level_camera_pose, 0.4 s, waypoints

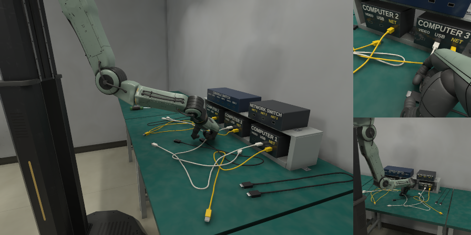R 117 396 919, -23 89 39, 90 4 43, 16, tips 22 32 129, 23 81 131, 8 52 90, -13 48 80. Base. Camera 1211, -1 30 95, 100 2 0
R529599480477589539590504543016t500500500i500500500m500500500r500500500 B500500500

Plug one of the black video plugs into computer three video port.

R530603478478589540590503543016r500500499
